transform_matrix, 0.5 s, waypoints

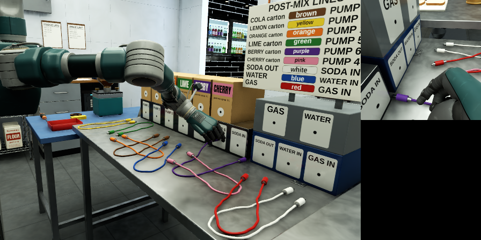R 674 -276 912, 64 2 -77, 3 -100 0, 14, tips 15 27 125, 16 68 126, 7 44 73, -10 39 63, -21 39 59. Base. Camera 56 -993 1195, 51 83 -23, 85 -52 3
matrix: 0.770 0.035 0.637 0.674 0.030 -0.999 0.019 -0.276 0.637 0.005 -0.771 0.912; gripper: 0.014; thumb: 0.015 0.027 0.125; index: 0.016 0.068 0.126; middle: 0.007 0.044 0.073; ring: -0.010 0.039 0.063; little: -0.021 0.039 0.059
base: 0.000 0.000 0.000

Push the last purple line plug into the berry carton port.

matrix: 0.771 0.050 0.634 0.710 0.039 -0.999 0.032 -0.333 0.635 0.000 -0.772 0.878; thumb: 0.015 0.026 0.125; index: 0.015 0.068 0.126; middle: 0.007 0.043 0.074; ring: -0.010 0.040 0.065; little: -0.021 0.039 0.060
